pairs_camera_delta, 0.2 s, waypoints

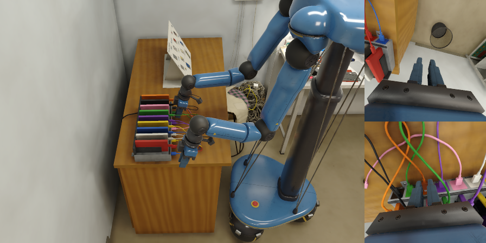R -23 -40 1675, -25 71 66, 2 68 -73, 15. L 1 175 1290, -28 72 63, 9 67 -73, 18. Base. Camera 1915, -1 -73 -68

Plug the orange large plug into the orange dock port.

R: position x=-2 y=+7 z=+7 rotation rx=-0.2 ry=-0.2 rz=+0.2 grip=-15 | L: position x=+0 y=+0 z=+0 | base forward=+0 left=+0 turn_left=+0.0
